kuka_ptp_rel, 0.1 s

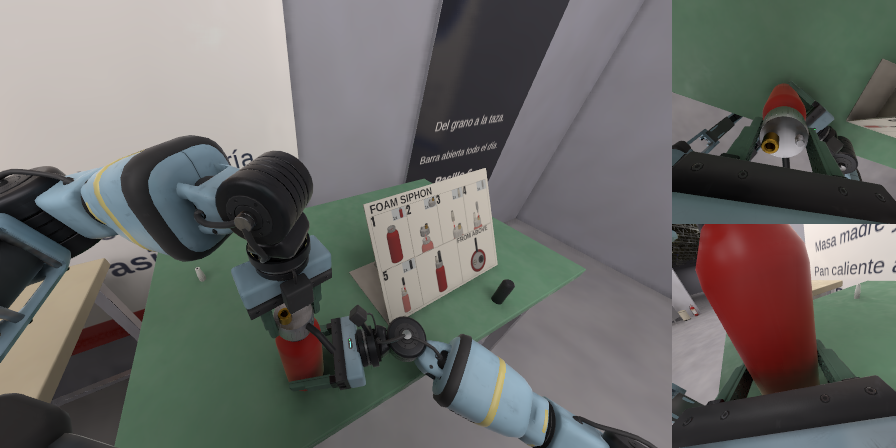R joints 70 20 -72 95 -62 42 -75, 368 129 55, -29 94 -19, 95 30 1, 76. L joints 121 36 -79 127 -79 99 138, 370 120 207, 0 0 -100, 72 -69 0, 59. Torso joints 405. Base. Head 12 37. Camera 199 18 524, 78 17 -60, 21 -98 0

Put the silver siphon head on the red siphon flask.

R: GRIP(64.2)
L: PTP_REL {A1 -0.16, A2 0.02, A3 -0.10, A4 0.08, A5 -0.21, A6 -0.09, A7 0.02}
L: GRIP(52.5)
